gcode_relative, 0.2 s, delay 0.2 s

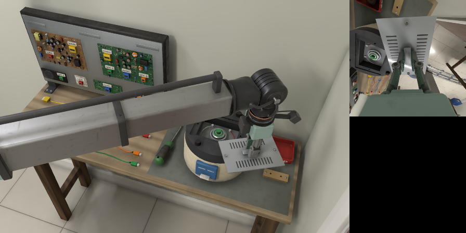R 611 -690 215, 0 0 -100, -86 -50 0, 15. Base. Camera -15 -709 986, 63 25 -73, 37 -93 0

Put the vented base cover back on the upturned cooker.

G91 G1 X31.8 Y36.3 Z-3.1 A0.1 B-0.4 C-8.5 S0.0
